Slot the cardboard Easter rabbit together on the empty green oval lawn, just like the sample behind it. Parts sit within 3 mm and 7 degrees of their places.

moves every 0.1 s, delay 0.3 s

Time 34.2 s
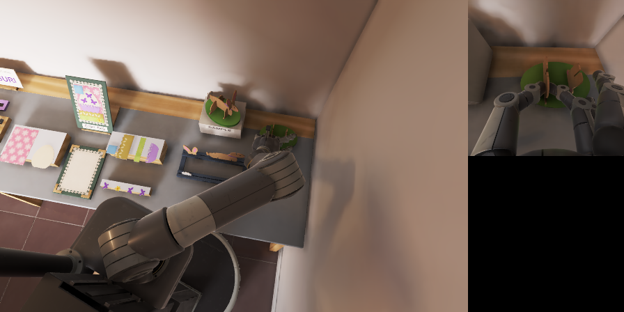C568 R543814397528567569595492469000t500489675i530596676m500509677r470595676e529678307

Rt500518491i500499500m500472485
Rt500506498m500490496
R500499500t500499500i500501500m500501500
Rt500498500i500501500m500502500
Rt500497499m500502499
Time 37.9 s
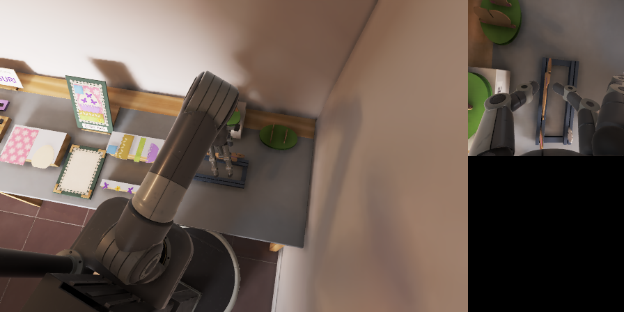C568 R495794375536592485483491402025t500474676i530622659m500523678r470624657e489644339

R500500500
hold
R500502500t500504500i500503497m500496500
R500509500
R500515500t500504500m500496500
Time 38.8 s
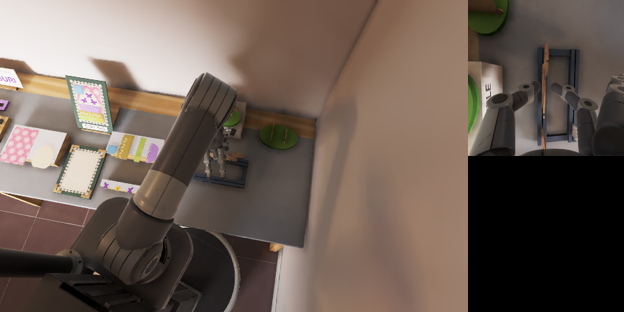C568 R491803375533593482478489403017t500479675i530621660m500519678r470624657e488652344

R500505500t500504500m500496500
R500501500t500504500m500496500
Rt500504500m500495500
Rt500504500m500495500
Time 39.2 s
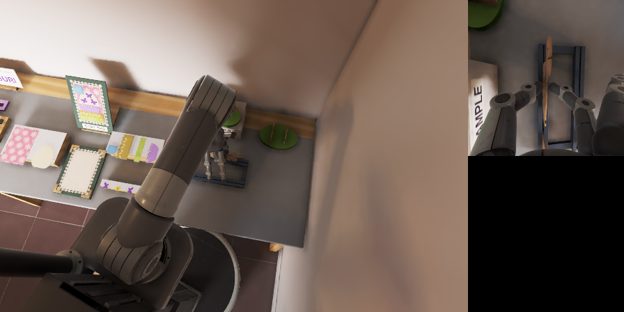C568 R491808374533593482477489403007t500483675i530621660m500514678r470624657e488657346

Rt500504500m500495500
Rt500501500i500503497m500497499
Rt500511495i500501499m500482491r500497502
Rt500520489i500497502m500468481r500494505
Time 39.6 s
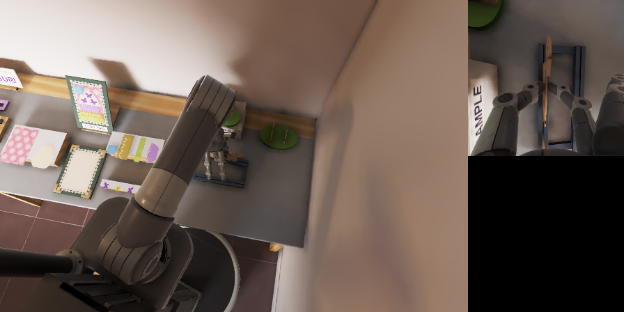C568 R491808374533593482477489403000t500487676i530621660m500510679r470624657e488657346

R501496500t500525486i500494505m500463476r500493506
R501483500i500493505r500492506e504488493
R506471501t500524487i500495503m500463476r500492506
R520467503i500496503r500492506
R534470505i500493504r500492505
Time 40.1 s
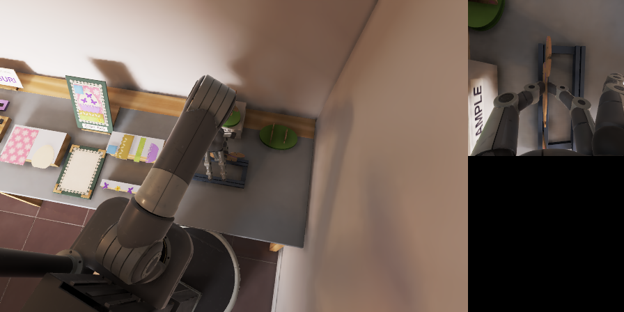C568 R492808374533593482477489403000t500488675i530615665m500508677r470619661e488656346

R543476509500501500500i500493504r500492505
R547482512i500496502r500493504
R548487516500501500500i500495502r500493504
R548492520500501500500i500495503r500494503e520514491
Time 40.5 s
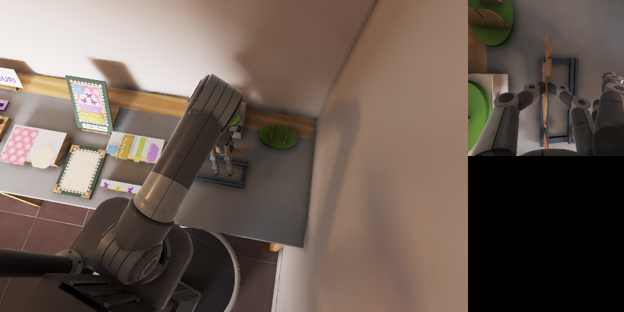C568 R502793376533593482477489403000t500489675i530607671m500508677r470608670e494646337

R547496523500501500500i500494503r500495502
R547498524500501500500i500495502r500496502
R547498524i500497501r500496502
R545499524501501499500i500497501
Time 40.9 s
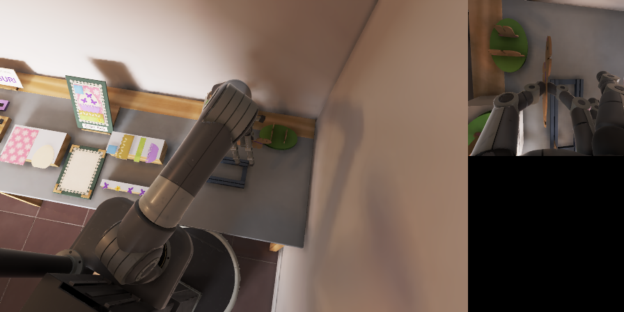C568 R523788384532593481476489404000t500489675i530600674m500508677r470600674e503651332

R539501523
R531504522
R523505520
R516505515
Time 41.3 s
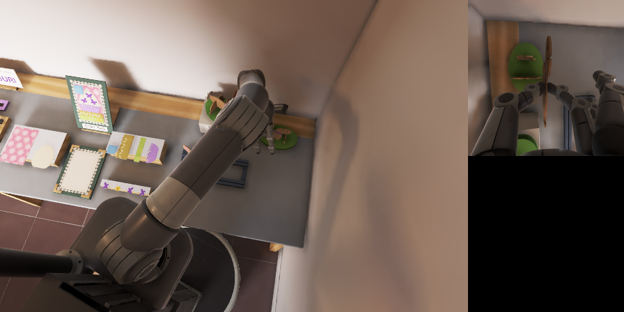C568 R543788395531593480474488404000t500489675i530596676m500508677r470596676e507662334

R508502508
hold
hold
hold
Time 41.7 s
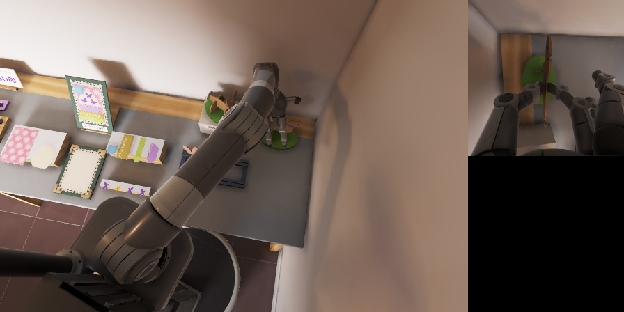C568 R553790402532593480474488404000t500489675i530595676m500508677r470595676e507672336

R501504499
R501507499501500499500
R500508499
R499508500
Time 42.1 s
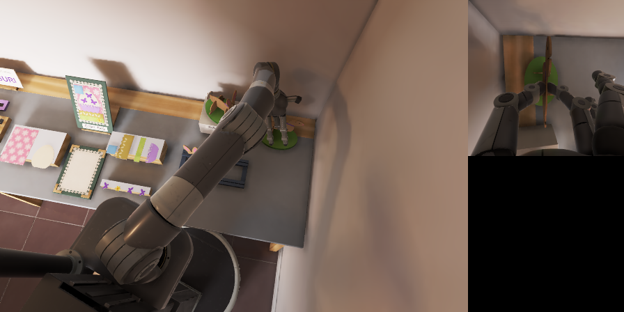C568 R553790402532593481474489404000t500489675i530595676m500508677r470595676e507672336

R499512500
R500514500
R500515500
R500516500
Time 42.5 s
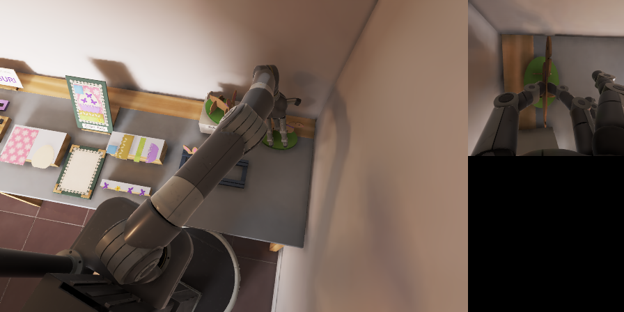C568 R553794402533593482474490404000t500489675i530595676m500508677r470595676e507674337

R500516500
R500514499
R500508499
R500503500
